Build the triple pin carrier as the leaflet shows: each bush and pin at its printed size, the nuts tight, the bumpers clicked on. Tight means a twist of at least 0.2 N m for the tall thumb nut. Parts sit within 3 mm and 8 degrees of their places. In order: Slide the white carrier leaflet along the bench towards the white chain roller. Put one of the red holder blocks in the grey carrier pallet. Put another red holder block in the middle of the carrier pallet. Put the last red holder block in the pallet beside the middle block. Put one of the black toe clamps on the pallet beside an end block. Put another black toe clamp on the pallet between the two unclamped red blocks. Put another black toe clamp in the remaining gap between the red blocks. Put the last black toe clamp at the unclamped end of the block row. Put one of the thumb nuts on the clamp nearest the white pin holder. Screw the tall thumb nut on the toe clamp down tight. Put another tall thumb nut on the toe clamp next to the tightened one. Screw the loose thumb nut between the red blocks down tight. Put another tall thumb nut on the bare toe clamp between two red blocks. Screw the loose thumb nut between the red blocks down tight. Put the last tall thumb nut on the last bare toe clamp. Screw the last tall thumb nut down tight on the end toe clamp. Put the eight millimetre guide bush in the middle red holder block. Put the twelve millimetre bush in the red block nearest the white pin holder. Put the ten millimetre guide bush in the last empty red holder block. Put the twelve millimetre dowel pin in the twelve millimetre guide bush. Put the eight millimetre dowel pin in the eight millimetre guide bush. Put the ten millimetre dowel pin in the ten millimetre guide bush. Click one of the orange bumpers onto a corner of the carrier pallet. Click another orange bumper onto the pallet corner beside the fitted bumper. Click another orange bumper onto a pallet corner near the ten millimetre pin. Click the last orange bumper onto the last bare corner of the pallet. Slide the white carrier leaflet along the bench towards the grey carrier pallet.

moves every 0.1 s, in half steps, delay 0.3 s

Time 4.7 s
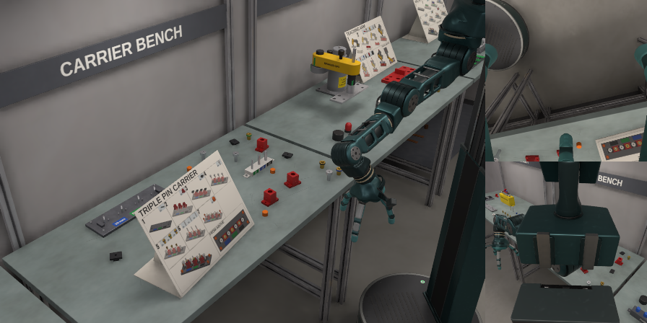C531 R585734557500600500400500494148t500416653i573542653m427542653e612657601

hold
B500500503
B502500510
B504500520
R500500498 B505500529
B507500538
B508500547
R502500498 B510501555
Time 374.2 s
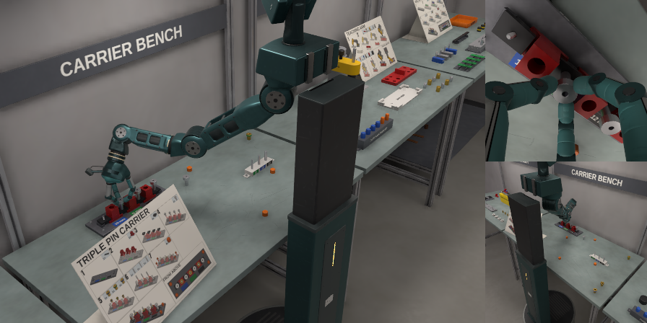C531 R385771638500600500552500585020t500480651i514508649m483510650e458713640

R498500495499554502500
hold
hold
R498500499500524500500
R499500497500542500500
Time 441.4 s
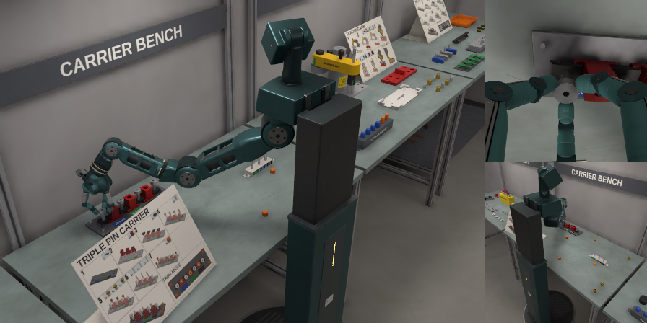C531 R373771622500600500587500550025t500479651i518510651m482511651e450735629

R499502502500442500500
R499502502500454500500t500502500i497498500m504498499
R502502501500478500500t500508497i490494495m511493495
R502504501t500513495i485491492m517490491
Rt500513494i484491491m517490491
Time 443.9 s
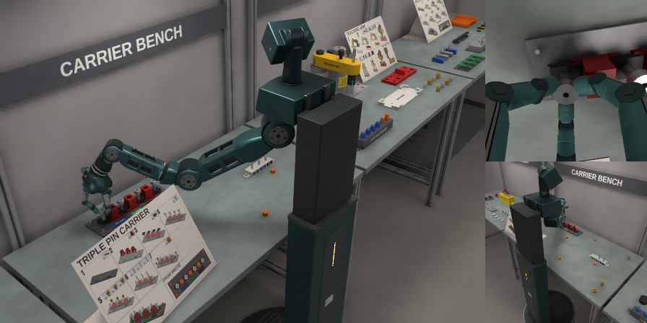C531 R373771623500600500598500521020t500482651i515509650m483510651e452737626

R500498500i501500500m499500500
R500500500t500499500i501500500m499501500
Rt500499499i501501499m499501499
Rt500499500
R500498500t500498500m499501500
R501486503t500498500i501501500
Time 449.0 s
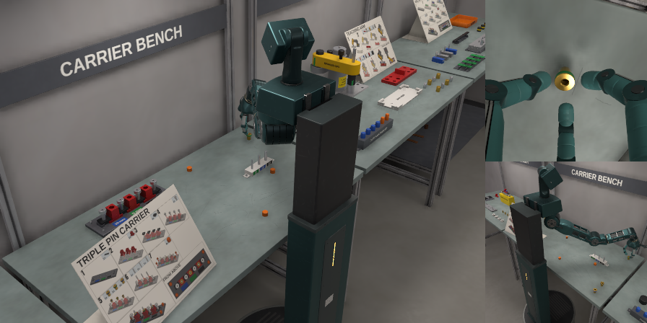C531 R503776781500600500554500416037t500473652i524514652m477513652e518732702

R498514499t500505500i496498500m504498500
R500504500t500505500i496498500m504498500
Rt500505500i496498500m504498500
Rt500505500i496498500m504498500
Rt500505500i501500500m499500500
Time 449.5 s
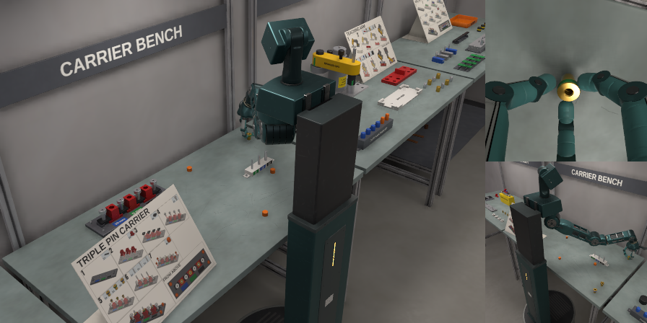C531 R502781782500600500554500416026t500479653i519511652m481511652e518732702

Rt500503498i496497498m504498498
R500496500t500507495i489494494m511494494
R500480500t500511494i482490491m517491491
R500456500i482490490
R500436500
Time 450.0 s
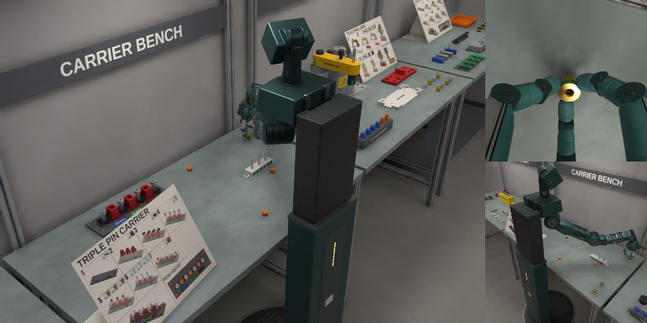C531 R502781782500600500554500416020t500484652i518510652m484509652e518732702

R500426500i483491491
R500442500m516492492
R499468497i483491491
R500486500
Ri483491491m517492491
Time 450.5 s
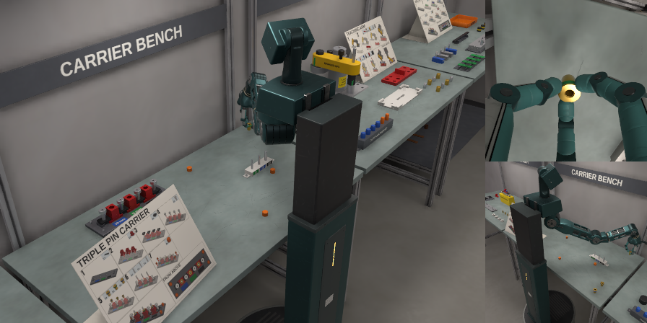C531 R502766782500600500554500416018t500486651i517510652m484509652e518728704

R500500500i482491491m517492491
Ri482491491m517492491
Ri482491491m517492491
R500494500t500508496i482491491m517492491e498496499
R500482500i482492491m517492491e498484499
R500468500i482492491m517493491e500472500
R501458498i482492491m517493491e500464500
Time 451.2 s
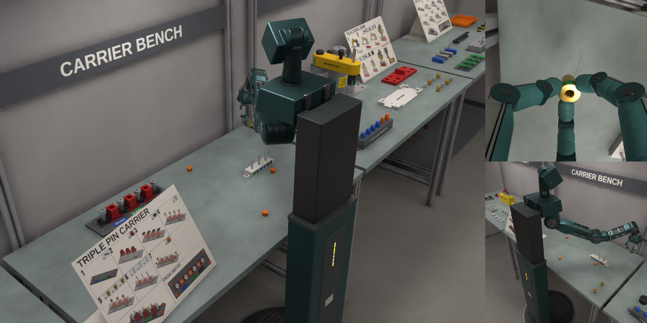C531 R502764782500600500554500416018t500486651i517510652m484509652e518727704

R501454498i482492491m517493491e500460500
R500458500i482492490m517493491e500462500
R500466500i482492490m518493491e498466499
R498468499i482492490m518493491e499468497
R500464500i482493491m518493491e498466499
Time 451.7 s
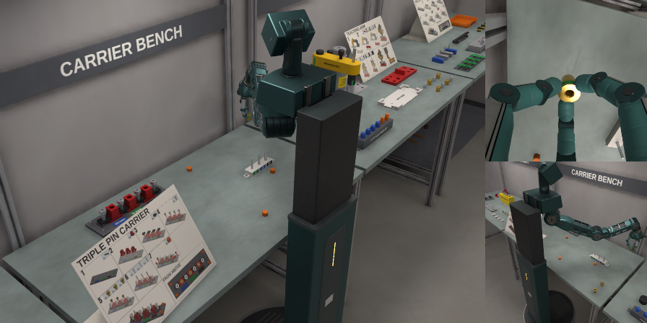C531 R502755782500600500554500416018t500486651i517510652m484509652e518719705

R500466500i482493491m518493491e500468500
R501470498i482493491m518494491e501470498
R500466500i482493491m518494491e499466497
R500464500i482493491m518494491e498464499
R500466500i482493491m518494491e499466497
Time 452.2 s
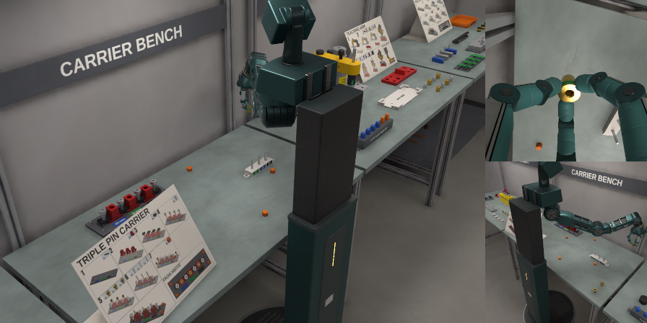C531 R502745782500600500554500416018t500486651i517510652m484509652e518709705

R500464500i482493491m518494491e498466499
R500468500i482493491m518494491e498468499
R500468500i482494491m519494491e499468497
R501466498i482494491m519494491e499466497
R500464500i482494491m519494491e499464497
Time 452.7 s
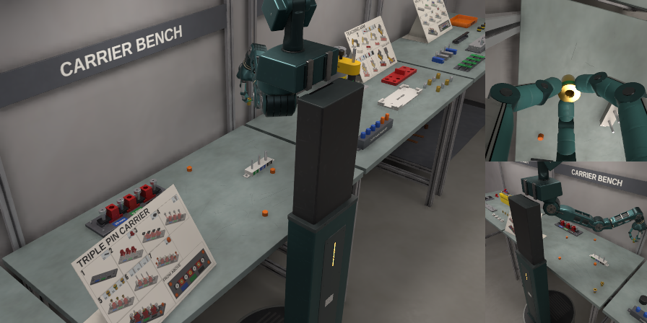C531 R502736782500600500554500416018t500486651i517510652m484509652e518700705

R500464500i481494491m519494491e498464499
R498468499i481494491m519494491e499468497
R498478499t500507497i481494491m519494491e500472496
Ri481494491m519494491
Ri481494491m519495491
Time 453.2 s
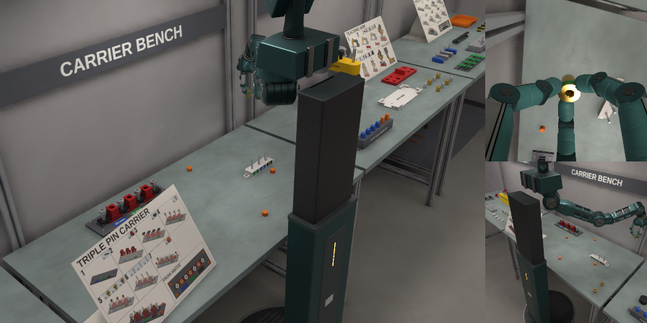C531 R502726782500600500554500416018t500486651i517510652m484509652e518688705

Ri481494490m519495490
Ri481494490m519495490
Ri481494490m519495490
R498496495i481494490m518495491
R488498482500496500500i481494490m518495491
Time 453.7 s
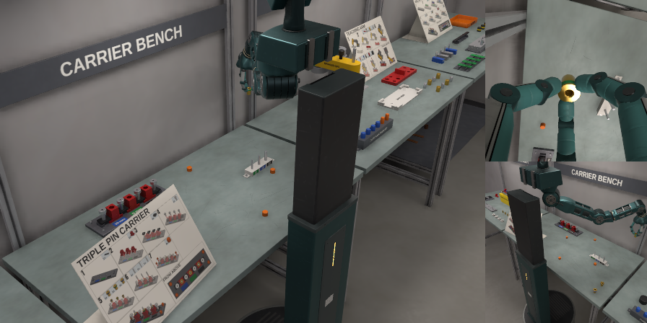C531 R502724782500600500554500416018t500485652i517510652m484509652e518687704

R473500465500492500500i481494491m518495491
R452500442500488500500i481494491m518495491
R435500420500484500500i481494491m518495491
R425500407500482500500i481494491m518495491
R420500403498478499500i481494491m518495491
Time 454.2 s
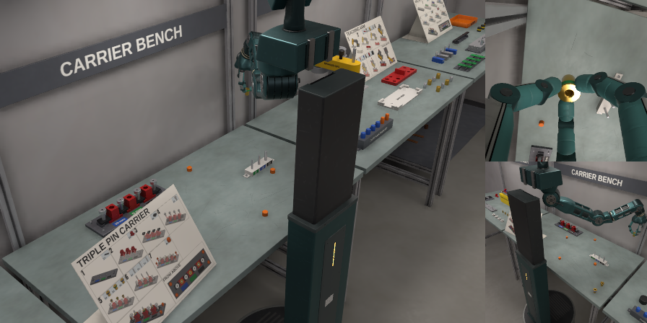C531 R499724778500600500557500418018t500485652i517510652m485509652e516691702

R419500401498476499500i481494491m518496491
R421500402498476499500t500507497i481494491m518496491
R421500402498474499500i481494491m518496491
R419500401498472499500i481494491m519495491
R419500401498470499500i481494491m519496491
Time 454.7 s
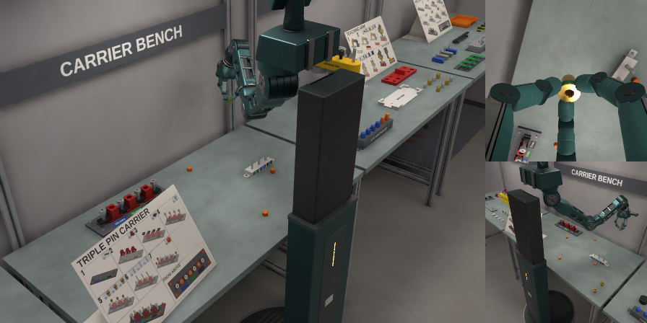C531 R479724753500600501571501430018t500485652i517510652m485509652e506707690

R419500401496470500500i481494491m519496491
R421500402497470501500i481494491m519496491
R421500402498468499500i481494491m519496491
R421500402498468499500i481494491m519496491
R421500402497468501500i481494490m519496491
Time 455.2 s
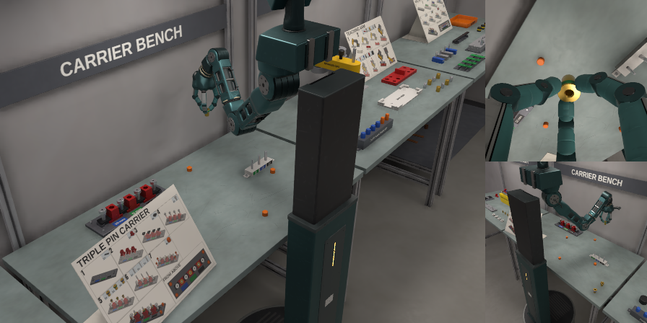C531 R455724723500600501588500453018t500485652i517510652m485509652e493715675

R421500402497468501500t500506497i481494490m519496491
R421500402500468500500i481494490m519496491
R420502403500468500500i481495491m519496491
R420508403497468501500i481495491m519496491
R421528402497468501500i481495491m519496491
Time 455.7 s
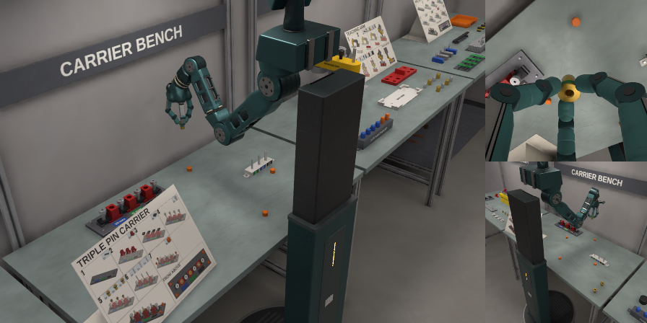C531 R435724699500600500598500479018t500485652i517510652m484509652e484717665

R423550402500468500500i481495491m519496491
R423576402500470500500i481495491m519496491
R422592404499472502500i481495491m519496491
R425598407499474502500i481495490m519496491
R432598417499476502500i481495490m519496491
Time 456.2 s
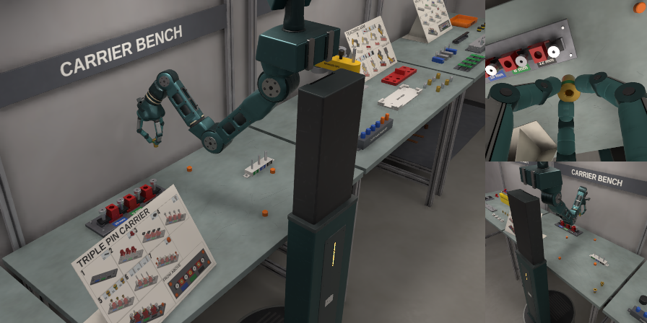C531 R411733669501600500599499513018t500485652i517510652m485509652e473718648

R448588436499482504500i481495491m519496491
R465572458499488504500i481495491m519496491
R484544481i481495491m519496491
R495520496i481495491m519497491
R501508503i481495491m519497491
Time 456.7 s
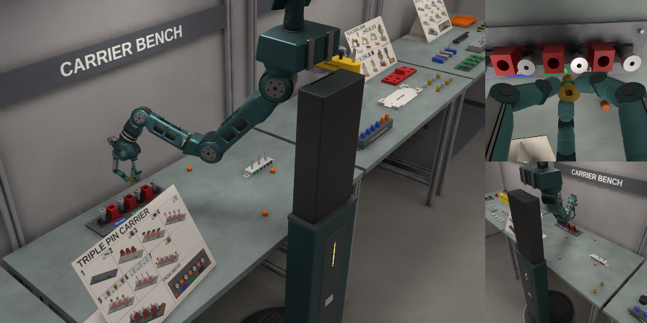C531 R393758646502600500594498534018t500485652i517510652m484509652e471718638

Ri481495491m519497491
Ri481495491m519497491
Ri481495491m519497491
Ri480495491m519497491
R497506501499500502500i480495491m519497491
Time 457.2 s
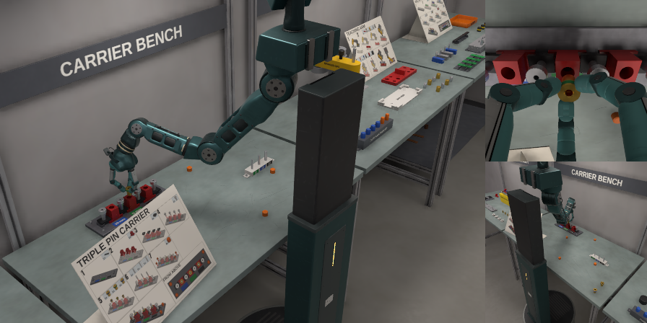C531 R392763645501600500593500535018t500485652i517510652m484509652e471719638

R495512502i480495491m519497491
R497514501499500502500i480495491m520496491
R497512501i480495490m520496490
R502514501i480495490m519497490
R502514501i480495491m519497491
R500516500i480495490m519497491
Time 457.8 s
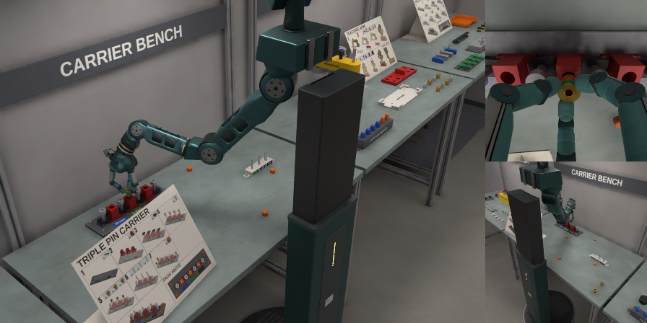C531 R391765645499600500593501535018t500485652i517510652m485509652e472719638

R500516500i480495490m519497491
R500514500t500505497i480495490m519497491
R500508500i480495490m519497491
Ri480495490m519497491
Ri480496491m519497491
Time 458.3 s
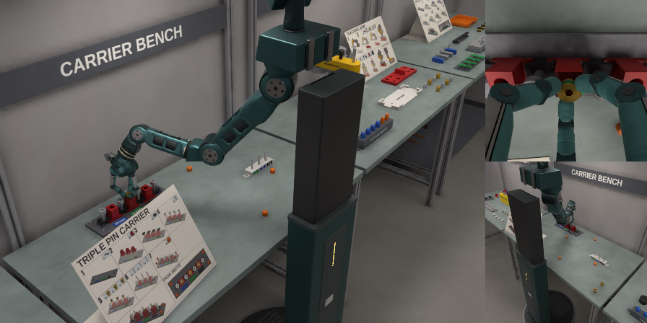C531 R391769645499600499593501535018t500485652i517510652m485509651e472719638

Rt500506498i480496491m519497491
Ri480496491m519497491
R500502500t500504498i486496494m513496494
R500500500t500501499i496499498m504499498
Rt500499500i501500500m499500500
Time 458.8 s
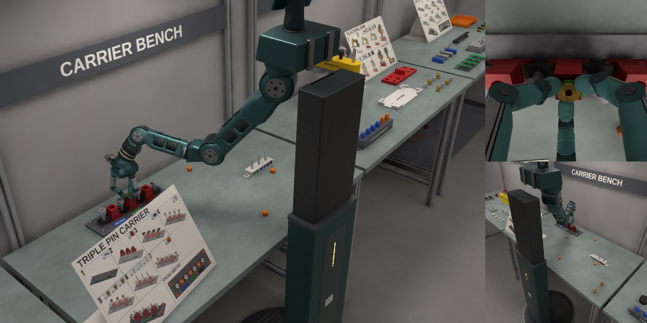C531 R391770645499600500593501535018t500485651i517510651m485509651e472719638

Rt500498500i501501500
Rt500498500i501501500m499501500
R500500500t500497500i502501500m498501500
Rt500497500i503502500m497502500
Ri503502500m497502500
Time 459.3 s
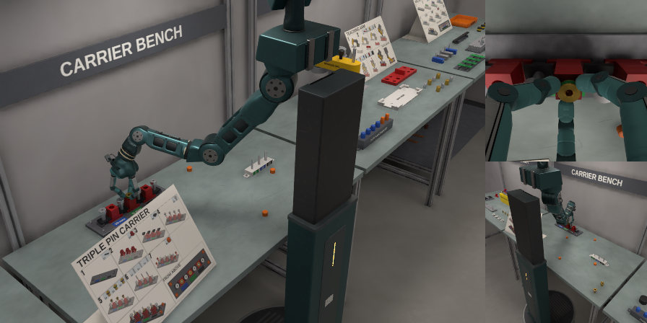C531 R391770645499600500593501535022t500484652i518511652m483510652e472719638

R500496500t500497500
R500482500t500494500i504502500m497502500
R502470505t500494501i502501501
R512474520500504500500m498501501
R525486540500510500500
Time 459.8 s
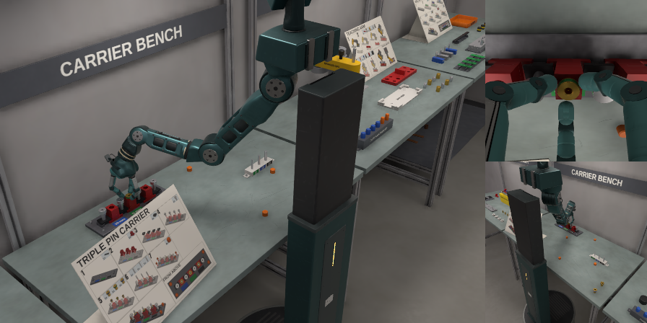C531 R391770645499600499593501535030t500479652i522513652m479512652e472719638

R542496566500516500500t500499500
R558500586498520499500m499500500
R569500597499524497500
R576500600501526498500
R582502595501528498500
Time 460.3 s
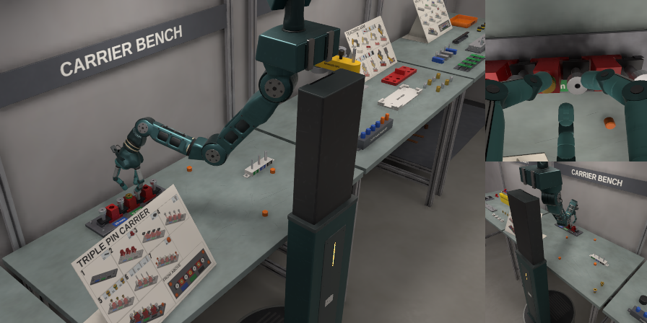C531 R396765654499600500596501529037t500473652i524514653m477513653e476722641

R585502590501528498500
R587500589501528498500
R592500587501528498500
R595500581500530500500
R598500578501530498500
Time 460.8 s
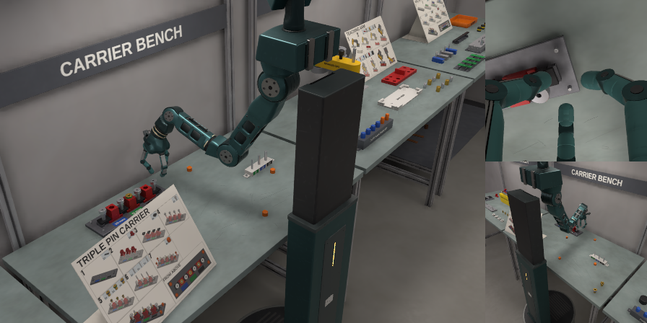C531 R418765680499600499600501504037t500473652i523514653m476514652e489728648

R601500575501530498500
R605502570501532498500
R607502567501532498500
R608500563501532498500
R611500557501534498500
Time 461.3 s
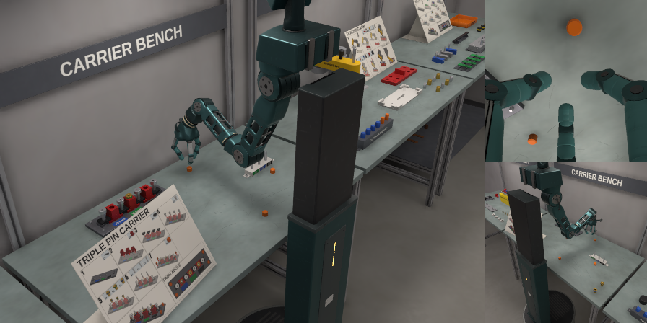C531 R445765703499600499597501476037t500473652i523514653m476514652e503731652

R613500552501534498500
R615500546501534498500
R617500542501534498500
R619500537501534498500
R620500533501534498500
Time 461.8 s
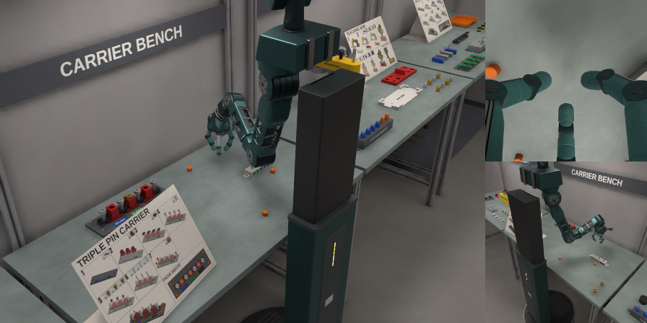C531 R475765720499600499584501446037t500473652i523514653m476514652e514733654

R623500528501534498500
R623500521501534498500
R624500513499534497500
R626500507499534497500
R625500500501534498500
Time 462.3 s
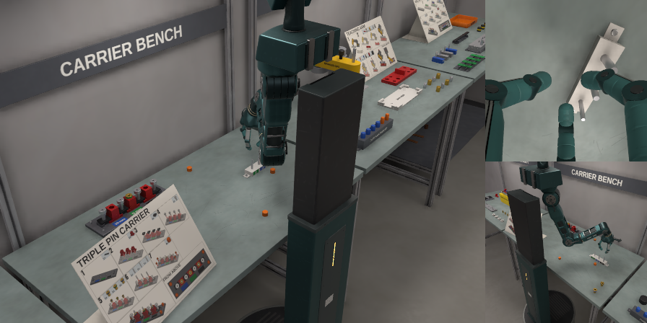C531 R509765729499600500562501422038t500473652i523514653m476514652e524734655

R623500493501534498500
R623500484501532498500
R622500476501532498500
R617502465499532497500
R610510458499532497500
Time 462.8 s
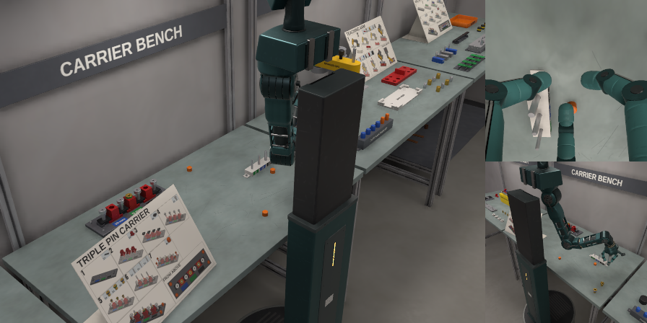C531 R547765730499600500531500405038t500473652i523514653m476514652e536733655

R585530459501526498500
R559546465501518498500
R532542478499510497500
R513528490
R503514497
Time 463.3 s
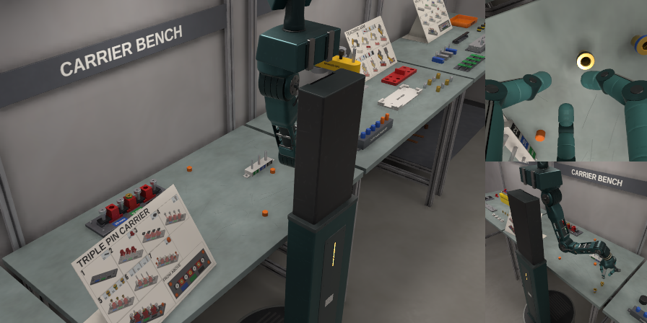C531 R574768721499600500505500400038t500473652i523514653m476514652e542733651

R500504500500502500500
hold
hold
R499510504
R498520506t500502500i497499500m502499500
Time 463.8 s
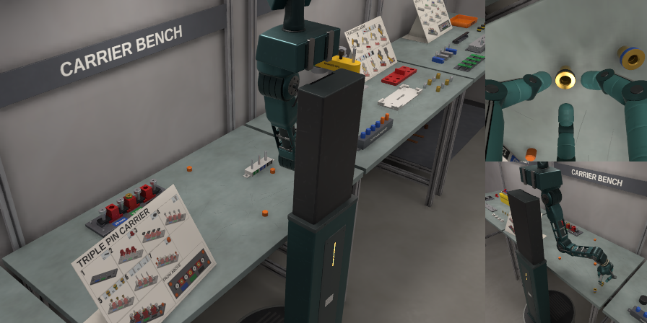C531 R579775718500600500500500400038t500473652i523514653m476514652e542734649

R499524504501500498500t500505500i496497500m504498500
R499524502i495497500m504498500
R500516500t500505500i495497500m504498500
Rt500505500i495497500m504497500
Rt500505500i495497500m504498500
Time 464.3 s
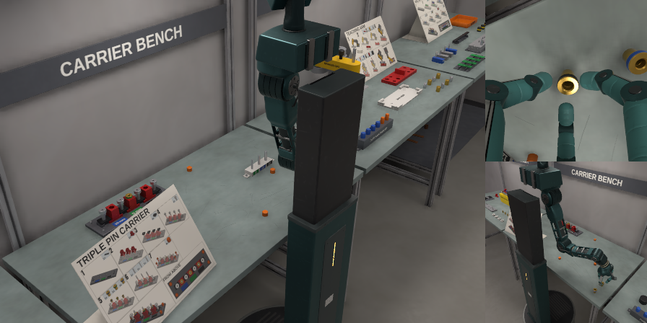C531 R578779719500600500499500400033t500475652i522512653m478513652e541734648

Rt500505500i495497500m504497500
Rt500502499i496498498m503498499
Rt500506496i490494494m509495495
R497498501t500511494i484491490m515491491
R495480502500498500500t500513494i483490491m516491491
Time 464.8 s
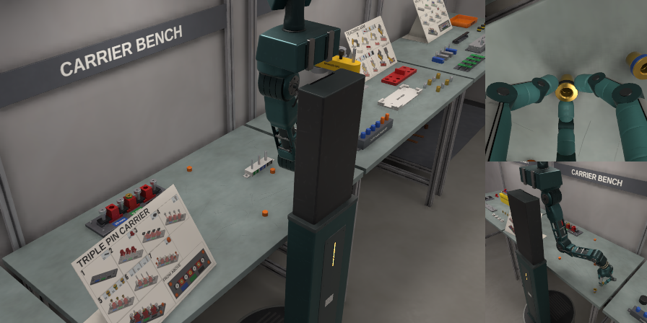C531 R578781719501600500500500400022t500482653i516509654m482510653e541734648

R489456506500496500500t500510496i487492493m513492493
R470430520500490500500t500508497i490494495m511494495
R448414533500482500500
R421426546500474500500t500509496i489494494m512493494
R397450552499468502500t500511495i488493493m513492493
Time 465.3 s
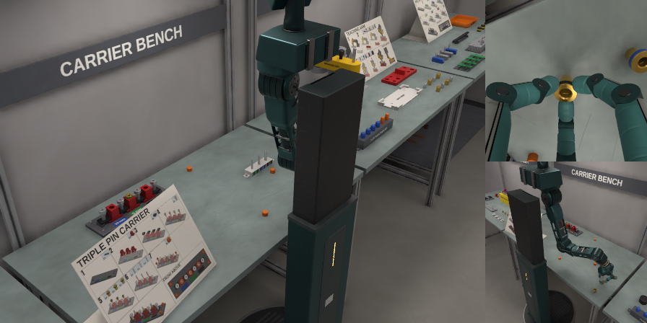C531 R576774720501600500502500400019t500482652i514508652m484509652e541734650

R386474549499464502500i487492493m514491492
R382492543499464502500t500512494i485491491m516490491
R378500535499466502500m516490491
R379500529500466500500m515490491
R376500519502466501500m516490491
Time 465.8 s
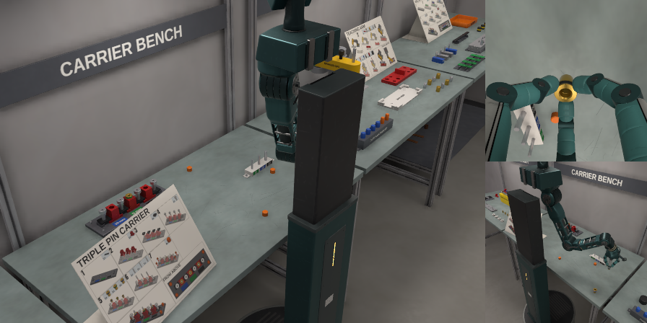C531 R551760733501600500530500405019t500482652i514508652m484509652e536731660

R374500512501466503500
R376500504499466502500
R376500498500466500500
R375498489502466501500
R376500481501466503500
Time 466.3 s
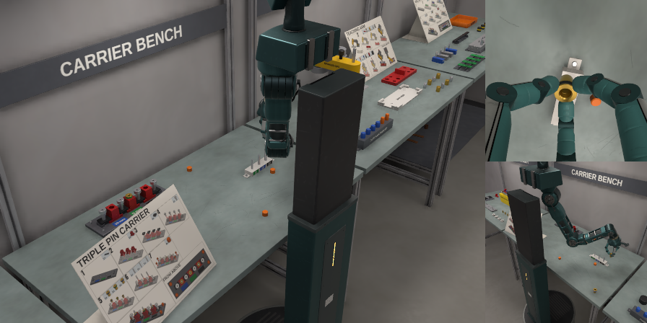C531 R520760739501600500557500417019t500483652i514508652m484509652e527730664

R379500473499466502500
R380498467499466502500i486491492m515490491
R381500459499468502500m515490491
R384500451499468502500m515490491
R389500445501468503500t500508496i491494495m510492494
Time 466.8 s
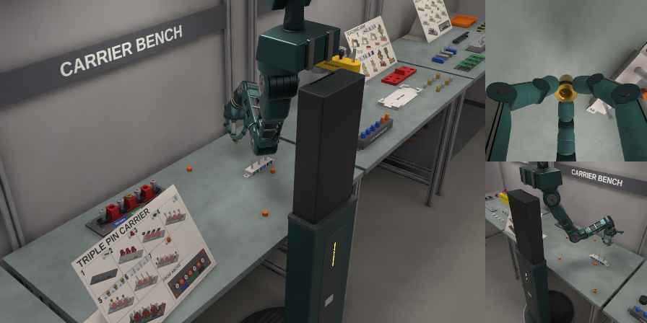C531 R482760734501600500582499443019t500483652i514508652m484509652e512728665

R391500439501468503500t500509496i489493494m512491493
R395500434500468500500t500511495i487492493m514490492
R398498427500468500500t500512494i486491492m515489491
R403500420499468502500m515489491
R407500415499468502500m515489491
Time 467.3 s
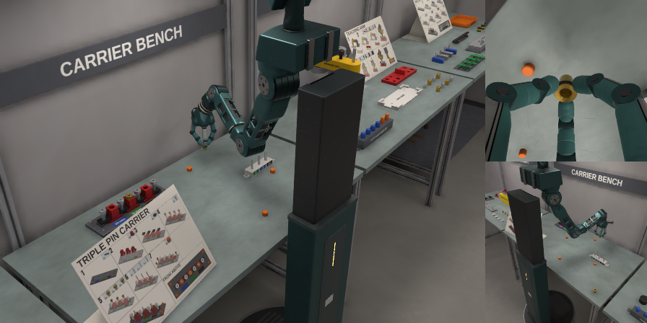C531 R451760719500600501596500471019t500482652i514508652m484509652e500726662

R413500409499468502500m515489491
R419498405499468502500m515489491
R425500401500468500500t500508497i491494495m510492494
R429500396500470500500i490494495m511491494
R437500395499470502500t500510496i488493494m513490493
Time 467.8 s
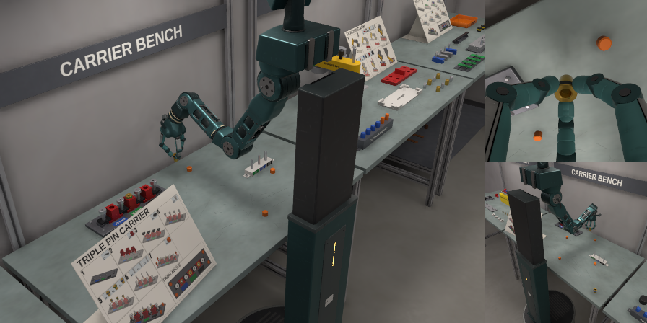C531 R427760698500600501600500498019t500483652i514508652m484509652e491725656

R444500398499472502500t500512494i487492492m514489491
R459500415497476501500t500511495i488493494m512490493
R474502436497482501500t500508496i491494495m510491494
R486508464500490500500i491494495m510491494
R494512487500496500500m510491494
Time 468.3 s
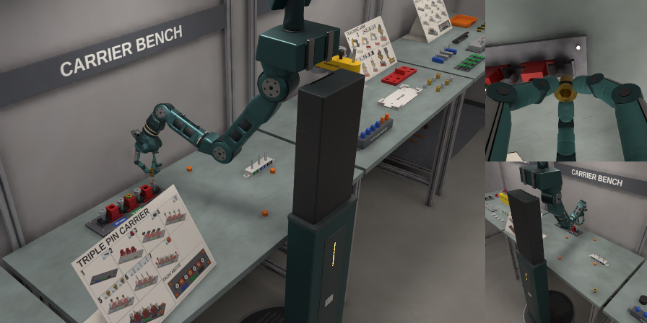C531 R408761670500600501596500527019t500482652i514508652m484509652e482724647

R499508497m510491494
Rm510491494
R500500500i491494495m510491494
R500500500i491494495m510491494
Ri491494495m510491494
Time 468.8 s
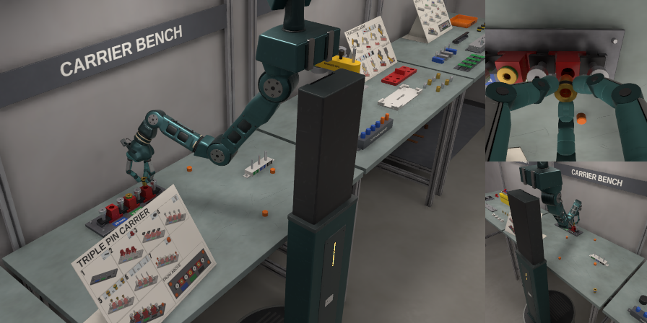C531 R404763661500600501593500536019t500482652i515508652m484509652e480723644

R500508504497500501500i491494495m510491494
R501514507495500502500i491494495m510491494
R502516505495500502500i491494495m510491494
R502514501t500509496i491494495m510491494
R502514501i491494495m510491494
R500514500i491494495m510491494
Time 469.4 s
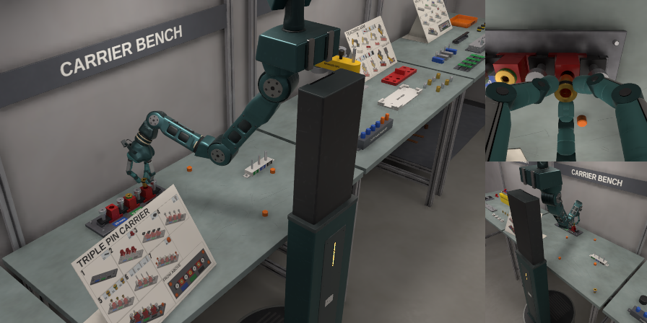C531 R404764661499600499593501536019t500482652i515508652m484509652e480724644

R500516500i491494495m510491494
R500516500i491494495m510491494
R500514500i491494495m510491494
R500510500i491494495m510491494
Ri491494495m510491494
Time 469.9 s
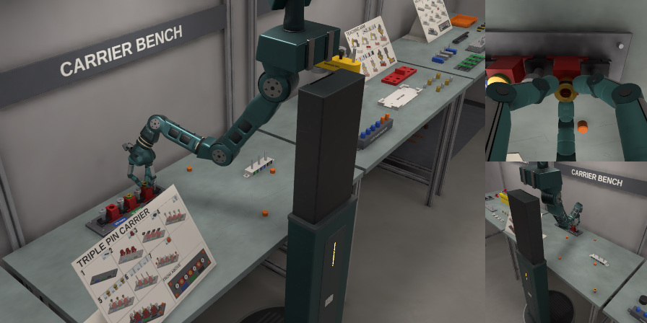C531 R404769661499600498593502536019t500482652i515509652m484509652e481724644

Rt500510495i490493495m511489493
Rt500511495i488492494m513488492
Rt500513494i486491493m514488491
Rt500509496i490493495m511490494
R500502500t500503499i497498499m504497499
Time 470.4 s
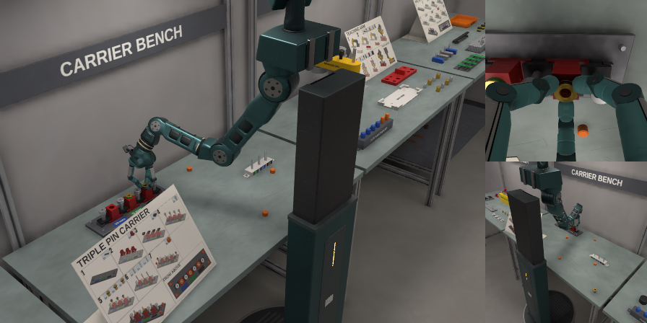C531 R404770661498600498593502536019t500482652i514508652m484509652e482724644

R500500500t500499500i501500500m499500500
Rt500499500i501501500m499501500
Rt500498500i502501500m498501500
Rt500498500i502501500m498501500
Rt500497499i504502500m497501499
Ri504502500
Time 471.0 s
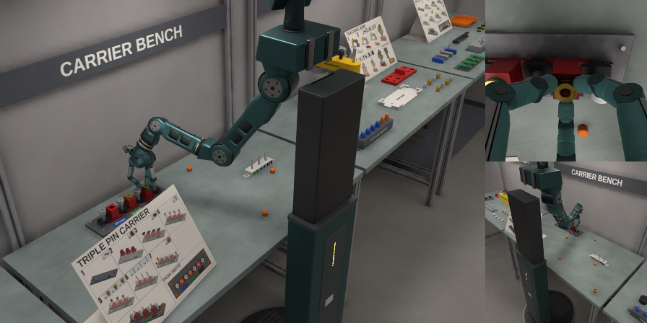C531 R404770661499600498593502536022t500480652i516509652m482511652e481724644

Rt500499500i504502500m499500500
R500490500t500497501i507504501m498501501
R500474500t500496501i507504501m497501501
R507470509500502500500i504502500
R519480523500506500500t500498500i501500500
